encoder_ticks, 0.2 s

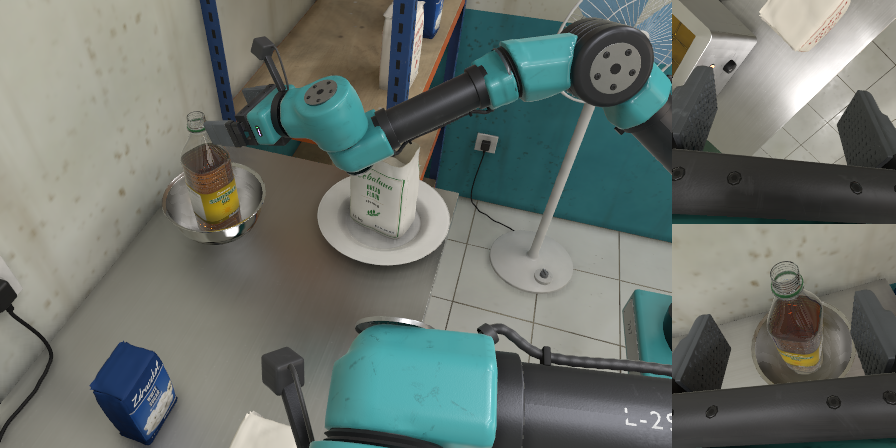R joints -17 48 73 -111 36 -76, 903 -89 306, 93 -19 -32, -21 -98 0, 94. L joints 7 16 77 -3 61 105, 627 452 339, 43 -22 -87, -84 -46 -30, 94. Camera 539 575 820, 20 -66 -72, -96 -27 -1
1860,2591,2877,790,2453,1182,94,2122,2225,2924,2016,2745,3238,94

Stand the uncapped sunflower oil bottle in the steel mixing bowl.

1848,2539,2956,774,2472,1212,94,2122,2225,2924,2015,2744,3238,94
